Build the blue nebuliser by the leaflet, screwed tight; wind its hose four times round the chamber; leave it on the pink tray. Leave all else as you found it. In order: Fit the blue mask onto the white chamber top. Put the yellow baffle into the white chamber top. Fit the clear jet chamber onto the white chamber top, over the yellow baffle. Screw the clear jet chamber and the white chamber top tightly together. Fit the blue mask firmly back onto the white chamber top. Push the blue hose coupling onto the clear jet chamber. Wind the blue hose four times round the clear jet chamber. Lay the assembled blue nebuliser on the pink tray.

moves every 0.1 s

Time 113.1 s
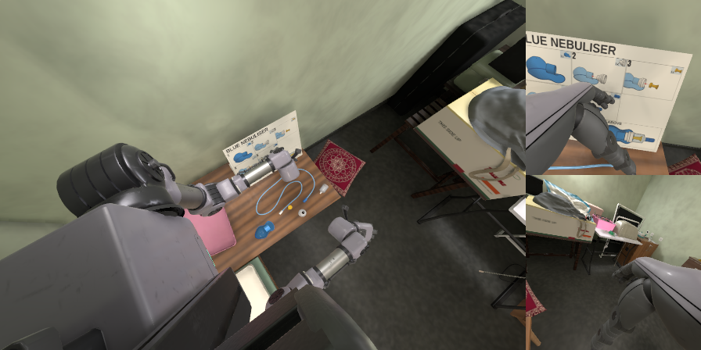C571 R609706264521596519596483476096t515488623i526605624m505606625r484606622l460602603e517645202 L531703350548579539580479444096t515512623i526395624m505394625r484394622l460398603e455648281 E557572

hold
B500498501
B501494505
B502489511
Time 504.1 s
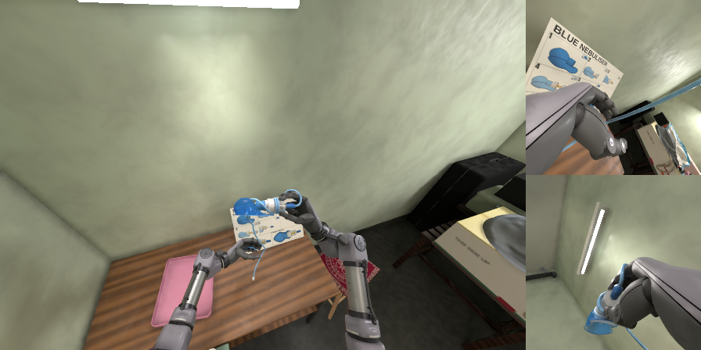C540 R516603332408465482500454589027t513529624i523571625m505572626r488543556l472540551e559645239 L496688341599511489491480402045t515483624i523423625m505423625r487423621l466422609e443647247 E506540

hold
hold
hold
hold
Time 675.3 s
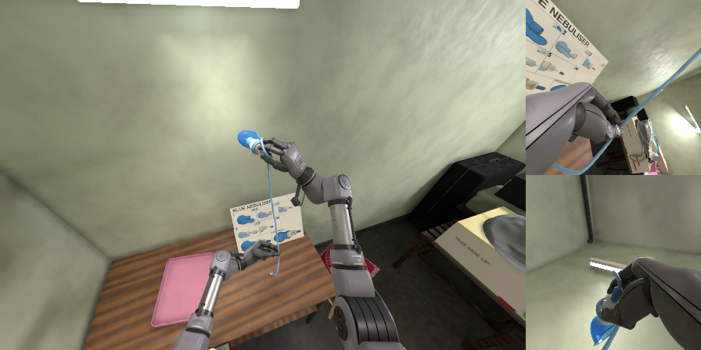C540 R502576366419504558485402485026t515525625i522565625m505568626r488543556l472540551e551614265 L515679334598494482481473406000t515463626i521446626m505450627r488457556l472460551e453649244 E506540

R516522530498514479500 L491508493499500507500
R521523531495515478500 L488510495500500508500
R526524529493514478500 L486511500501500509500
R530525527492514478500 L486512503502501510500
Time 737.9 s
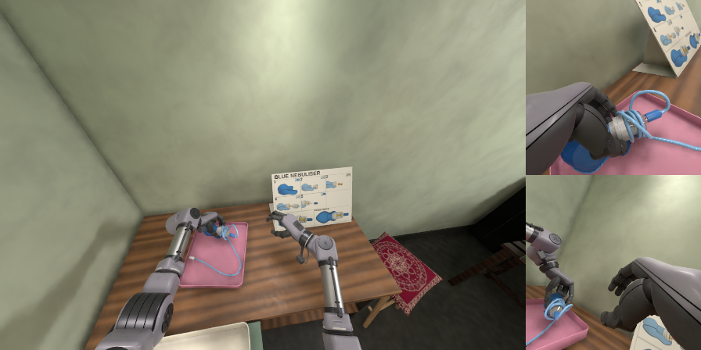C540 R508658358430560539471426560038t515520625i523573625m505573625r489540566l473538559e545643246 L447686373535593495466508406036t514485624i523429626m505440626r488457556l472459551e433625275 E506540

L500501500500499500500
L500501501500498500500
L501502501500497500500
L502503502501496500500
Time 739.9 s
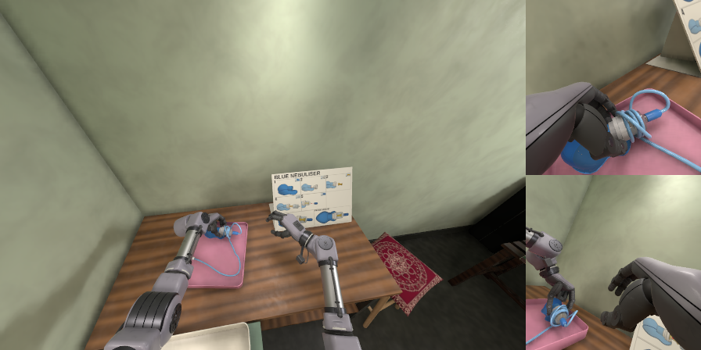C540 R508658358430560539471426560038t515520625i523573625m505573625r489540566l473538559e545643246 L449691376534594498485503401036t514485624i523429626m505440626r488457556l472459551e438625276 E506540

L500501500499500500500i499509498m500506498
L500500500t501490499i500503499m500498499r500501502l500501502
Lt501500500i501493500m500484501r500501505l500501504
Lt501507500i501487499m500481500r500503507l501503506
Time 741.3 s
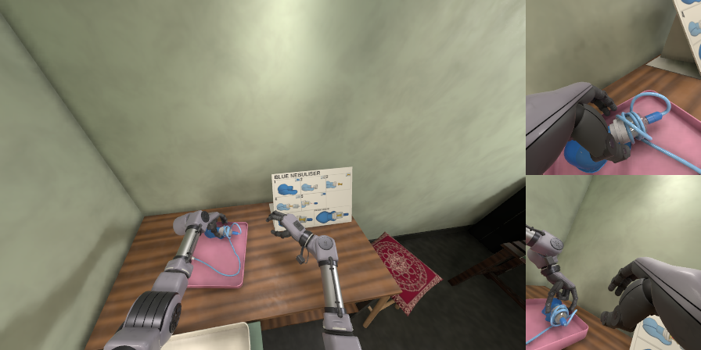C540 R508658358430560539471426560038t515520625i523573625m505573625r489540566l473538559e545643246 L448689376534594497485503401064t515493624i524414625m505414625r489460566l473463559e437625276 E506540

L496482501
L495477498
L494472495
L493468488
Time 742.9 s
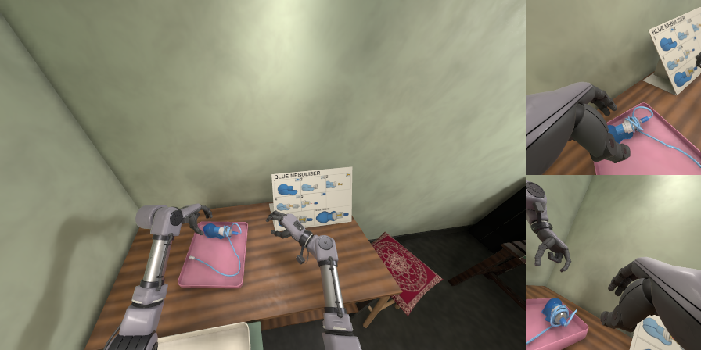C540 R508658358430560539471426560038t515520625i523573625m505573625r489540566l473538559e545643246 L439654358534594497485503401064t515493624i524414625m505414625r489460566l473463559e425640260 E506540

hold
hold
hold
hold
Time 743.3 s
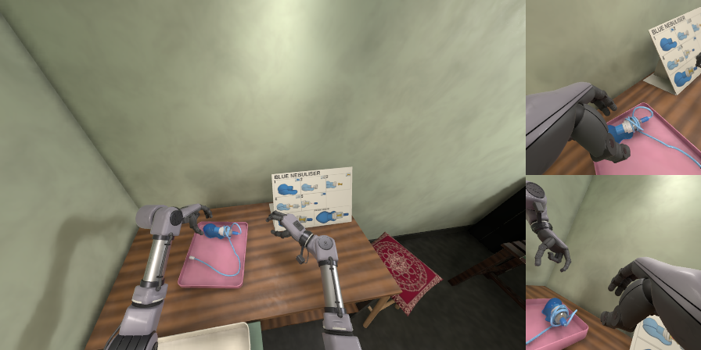C540 R508658358430560539471426560038t515520625i523573625m505573625r489540566l473538559e545643246 L439654358534594497485503401064t515493624i524414625m505414625r489460566l473463559e425640260 E506540

hold
hold
hold
hold
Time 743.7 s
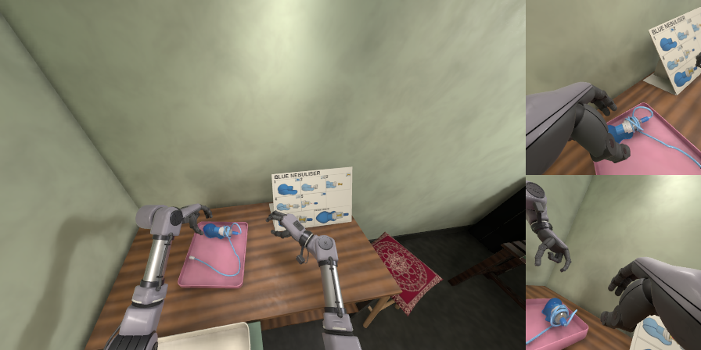C540 R508658358430560539471426560038t515520625i523573625m505573625r489540566l473538559e545643246 L439654358534594497485503401064t515493624i524414625m505414625r489460566l473463559e425640260 E506540

done
